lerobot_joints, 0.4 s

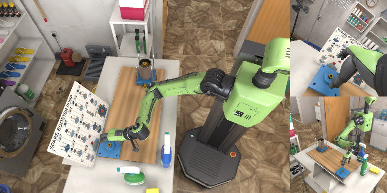R joints 4 55 112 -95 76, 463 -532 152, 16 -32 -93, 33 -87 35, 90, tips 15 -5 124, 24 100 125, 7 99 125, -10 40 66. Torso joints 716. Base. Camera 667 -141 1169, -45 -31 -84, -48 88 -7
{"j1.pos": 3.7, "j2.pos": 54.7, "j3.pos": 111.7, "j4.pos": -94.6, "j5.pos": 76.4, "grip.pos": 93, "thumb_x.pos": 14.8, "thumb_y.pos": -5.3, "thumb_z.pos": 124.2, "index_x.pos": 23.7, "index_y.pos": 99.6, "index_z.pos": 125.1, "middle_x.pos": 6.6, "middle_y.pos": 99.1, "middle_z.pos": 125.1, "ring_x.pos": -9.9, "ring_y.pos": 40.2, "ring_z.pos": 66.1, "t1.pos": 716.2, "forward.pos": 0.0, "left.pos": 0.0, "turn_left.pos": 0.0}

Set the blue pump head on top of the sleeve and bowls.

{"j1.pos": 4.3, "j2.pos": 54.8, "j3.pos": 112.0, "j4.pos": -95.4, "j5.pos": 75.9, "grip.pos": 93, "thumb_x.pos": 14.9, "thumb_y.pos": -5.6, "thumb_z.pos": 124.1, "index_x.pos": 23.6, "index_y.pos": 99.5, "index_z.pos": 124.7, "middle_x.pos": 6.6, "middle_y.pos": 99.3, "middle_z.pos": 125.1, "ring_x.pos": -9.9, "ring_y.pos": 40.3, "ring_z.pos": 66.6, "t1.pos": 668.4, "forward.pos": 0.0, "left.pos": 0.0, "turn_left.pos": 0.0}
